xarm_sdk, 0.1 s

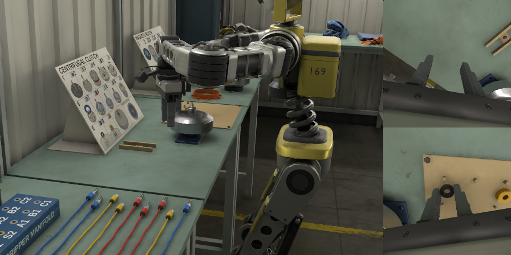R 432 -172 36, 0 0 -100, 34 -94 0, 25. L 333 261 136, 0 0 -100, 54 -84 0, 50. Base. Camera -89 1574 560, 25 -92 -31, -96 -27 3
right.set_servo_cartesian([431.8, -171.7, 35.6, -179.9, 0.0, 19.9])
right.set_gripper_position(190)
left.set_servo_cartesian([332.6, 260.7, 136.1, -179.8, 0.1, 32.7])
left.set_gripper_position(389)
base.move(0.0, 0.0, 0.0)

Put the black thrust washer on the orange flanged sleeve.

right.set_servo_cartesian([416.4, -145.5, 67.1, -179.9, 0.1, 20.1])
right.set_gripper_position(2)
left.set_servo_cartesian([332.7, 260.8, 136.1, -179.8, 0.1, 32.7])
base.move(-0.1, 0.0, 0.0)
